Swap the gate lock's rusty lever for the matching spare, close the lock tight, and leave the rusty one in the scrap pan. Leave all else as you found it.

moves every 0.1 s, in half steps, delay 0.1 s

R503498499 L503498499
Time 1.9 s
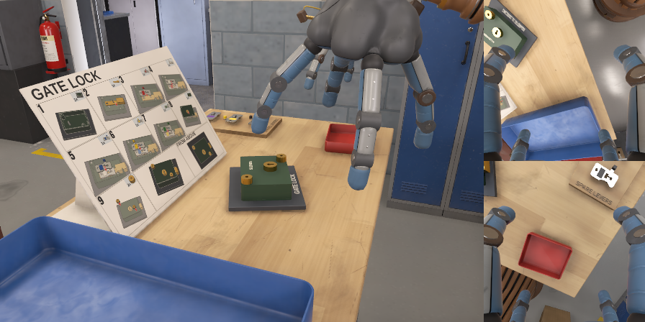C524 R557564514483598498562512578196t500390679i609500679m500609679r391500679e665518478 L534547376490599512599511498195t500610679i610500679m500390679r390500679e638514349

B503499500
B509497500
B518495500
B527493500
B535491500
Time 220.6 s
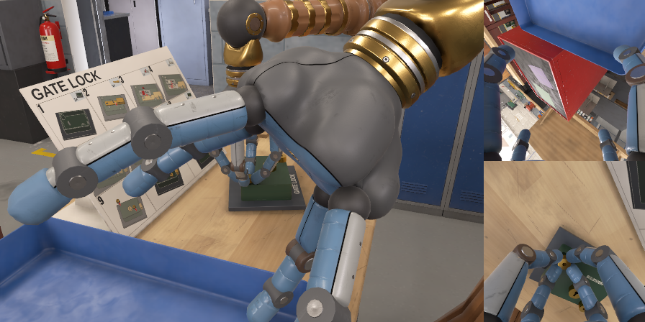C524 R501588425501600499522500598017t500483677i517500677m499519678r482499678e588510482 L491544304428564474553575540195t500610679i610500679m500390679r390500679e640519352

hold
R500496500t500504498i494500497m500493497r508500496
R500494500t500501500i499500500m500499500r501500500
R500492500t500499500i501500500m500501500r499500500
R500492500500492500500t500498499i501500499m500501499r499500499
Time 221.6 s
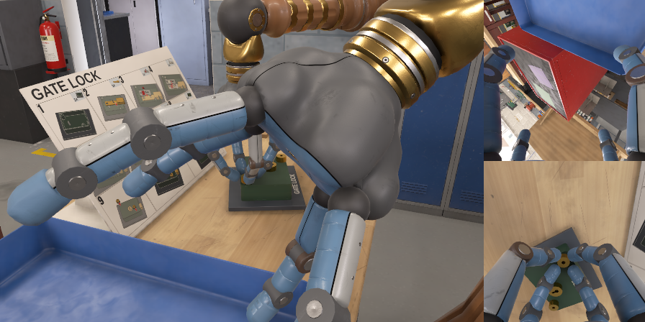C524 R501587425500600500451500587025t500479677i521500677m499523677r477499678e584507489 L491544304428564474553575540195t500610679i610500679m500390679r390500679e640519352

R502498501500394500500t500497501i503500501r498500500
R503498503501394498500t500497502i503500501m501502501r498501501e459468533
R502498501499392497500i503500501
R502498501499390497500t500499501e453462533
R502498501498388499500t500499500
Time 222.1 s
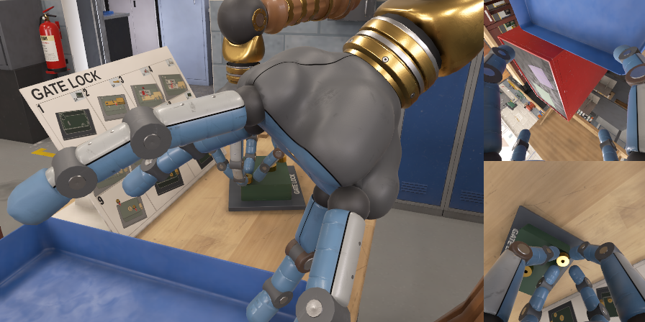C524 R501587425500600501400500501030t500475679i525500678m500525678r475500679e573499498 L491544304428564474553575540195t500610679i610500679m500390679r390500679e640519352

R501498503500390500500m500501500
R502498501501394498500e454456523
R502498501499394497500
R501496503498394499500e456454519
R502498501498394499500
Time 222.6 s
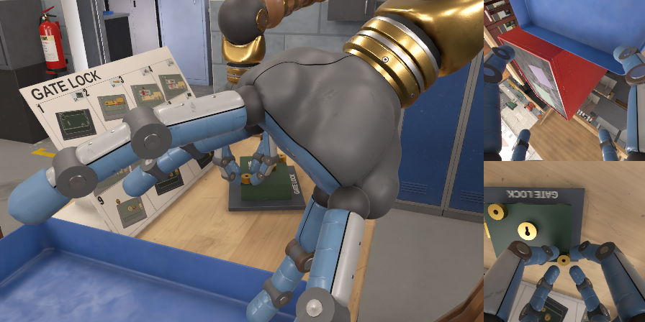C524 R501587425500600501448500414032t500474679i525500679m500526678r475500679e562487505 L491544304428564474553575540195t500610679i610500679m500390679r390500679e640519352

R502498501500394500500
R504498501501396498500e458456505
R504496501501398498500
R502496501498400499500
R502498501498400499500e466456499
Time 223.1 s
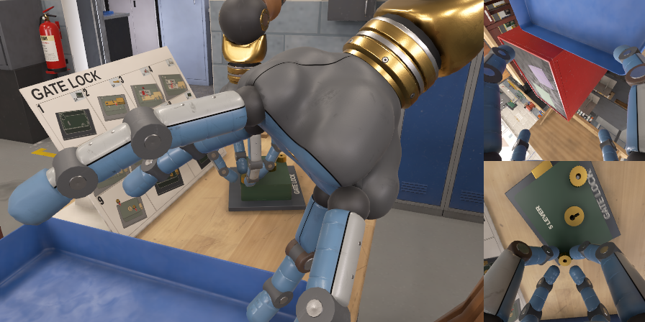C524 R501587425499600500544501410032t500474679i525500679m500526678r475500679e552476507 L491544304428564474553575540195t500610679i610500679m500390679r390500679e640519352

R502498501500398500500
R500498500500398500500
R502498501500400500500
R502498501500402500500e472462490
R504502501500402500500
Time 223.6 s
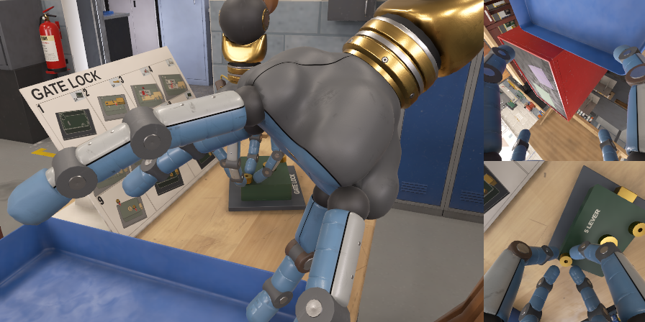C524 R501587425499600500599501486032t500474679i525500679m500526678r475500679e543464505 L491544304428564474553575540195t500610679i610500679m500390679r390500679e640519352

R501504503501404498500t500501500i498500500m500499500r503500499
R502504501499404497500t500504498i493500497m500494497r508500496e478472484
R502502501498414499500t500504500i496500500m500496500r503500500
R502500501500450500500t500503501i497500501m500497501r503500501
R501498503500484500500t500503501i498500502m500503502
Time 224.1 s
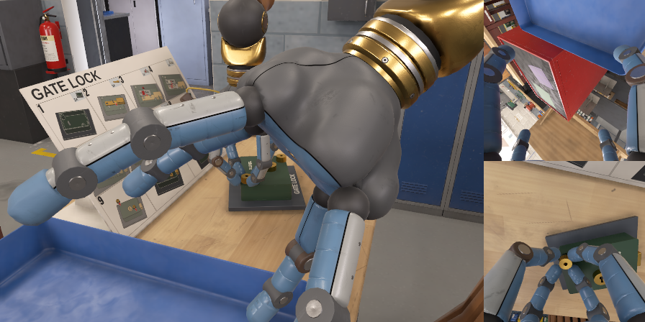C524 R501588425500600500581500559025t500478679i521500678m500522679r479500678e538458502 L491544304428564474553575540195t500610679i610500679m500390679r390500679e640519352

Rt500500499i499500500m500499500r500499500
Rt500502498i496500497m500495497r504500497
Rt500505496i491500494m500489494r509500494
Rt500509496i487500493m500485493r514500493
R502498501
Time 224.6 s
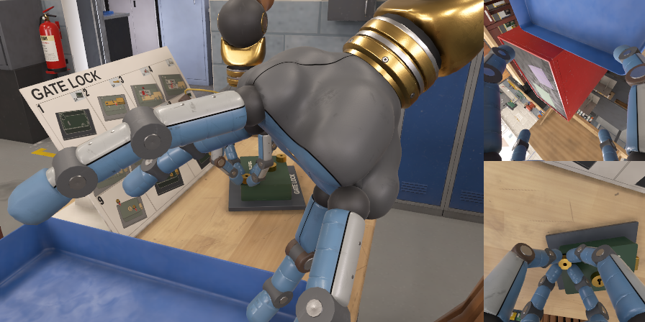C524 R501588425500600500580500560018t500483676i518500677m500520677r481500677e538458502 L491544304428564474553575540195t500610679i610500679m500390679r390500679e640519352

R502498501499510502500
R502498501500546500500r513501493
R502498501500580500500e515524505
R502498501500594500500i488501493m499487493
R503498499500596500500
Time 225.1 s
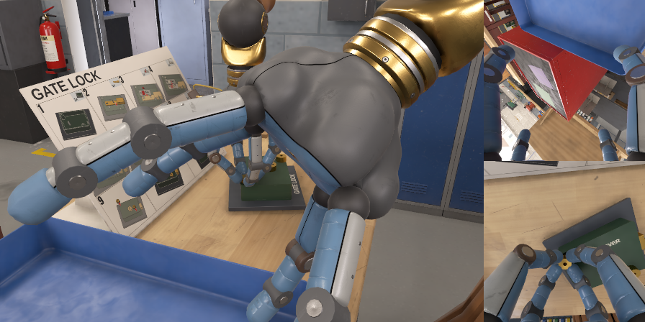C524 R501588425500600500599500513017t500483676i518499677m501519678r482500677e542462504 L491544304428564474553575540195t500610679i610500679m500390679r390500679e640519352

R503498499500598500500e521534505
R503498499501600503500
R501498498501600503500
R501498498500600500500e528538499
R501498498500600500500
